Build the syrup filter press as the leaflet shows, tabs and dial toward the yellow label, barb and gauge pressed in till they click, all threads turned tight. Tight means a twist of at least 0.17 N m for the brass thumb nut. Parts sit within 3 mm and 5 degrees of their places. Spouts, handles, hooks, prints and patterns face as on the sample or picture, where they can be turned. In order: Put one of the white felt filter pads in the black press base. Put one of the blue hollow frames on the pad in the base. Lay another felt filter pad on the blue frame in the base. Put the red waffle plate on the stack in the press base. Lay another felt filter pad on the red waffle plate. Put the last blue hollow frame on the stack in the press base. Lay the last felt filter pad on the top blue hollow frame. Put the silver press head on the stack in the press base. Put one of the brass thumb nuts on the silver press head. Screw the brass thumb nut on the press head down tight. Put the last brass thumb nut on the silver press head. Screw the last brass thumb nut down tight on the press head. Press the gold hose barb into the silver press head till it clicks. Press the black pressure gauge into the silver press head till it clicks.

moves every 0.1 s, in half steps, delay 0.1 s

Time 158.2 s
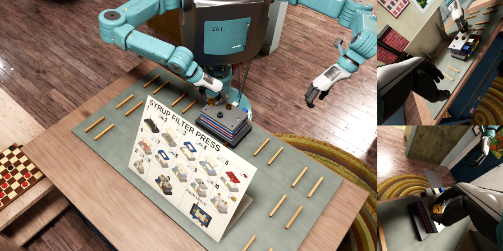C552 R511722449500600500598500479022t516529624i525565625m507567625e426665487 L597702429500600500587500550034t515478624i521429625m504429625e641671503

R500500500500532500500
R500498500500534500500
R500498500500534500500
R500498500500534500500
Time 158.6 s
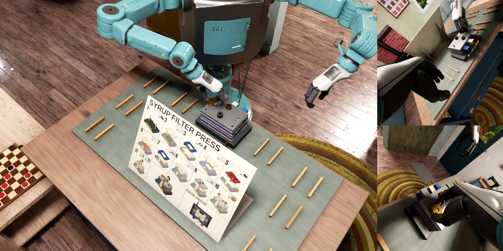C552 R511722449500600500590500457022t516529624i525565625m507567625e425661488 L597702429500600500587500550034t515478624i521429625m504429625e641671503

R500498500500534500500
R500500500500534500500
R500500500500534500500
R500498500500534500500
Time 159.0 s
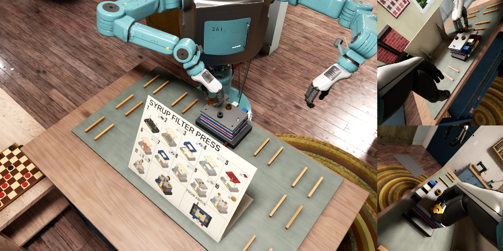C552 R512722449500600500578500437022t516529624i525565625m507567625e425659488 L597701429500600500587500550034t515478624i521429625m504429625e641671503

R500498500500534500500e510492494
R500498500500534500500
R500498500500532500500
R500498500500532500500
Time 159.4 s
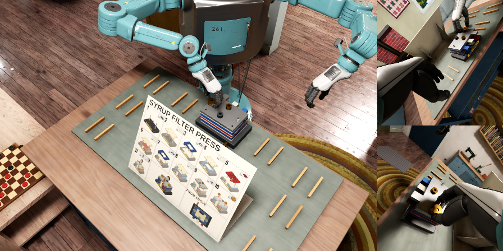C552 R512722449500600500560500420022t516529624i525565625m507567625e427658487 L597701429500600500587500550034t515478624i521429625m504429625e641671503

R500498500500534500500
R500498500500534500500e520490489
R500498500500534500500
R500498500500532500500
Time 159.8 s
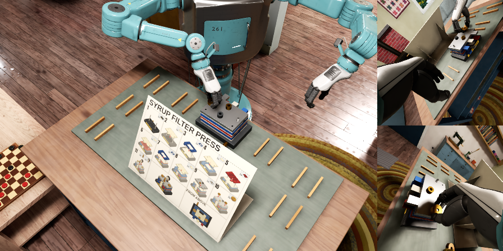C552 R512722449500600500539500408022t516529624i525565625m507567625e431657485 L597702429500600500587500550034t515478624i521429625m504429625e641671503

R500498500500532500500
R500498500500534500500
R500498500500534500500
R500498500500532500500
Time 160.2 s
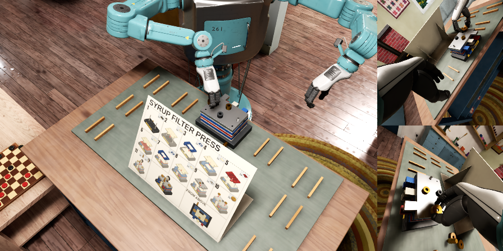C552 R512722449500600500516500401022t516529624i525565625m507567625e436657482 L597702429500600500587500550034t515478624i521429625m504429625e641671503

R500498500500532500500e535492487
R500498500500534502500
R500498500500534502500
R500498500500532500500
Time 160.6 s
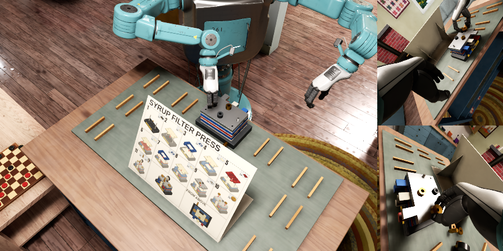C552 R512722449500600500492500400022t516529624i525565625m507567625e442656479 L597702429500600500587500550034t515478624i521429625m504429625e641671503

R500498500500532500500
R500498500500534500500
R500498500500534500500e534496491
R500498500500534500500
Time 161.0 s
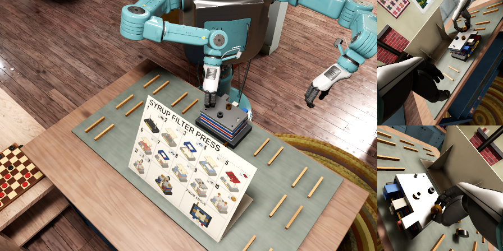C552 R512722449500600500469500405022t515529624i525565625m507567625e449656477 L597701429500600500587500550034t515478624i521429625m504429625e641671503

R498498500500530500500
R498498500500520500500
Rt509530488i496486495
hold
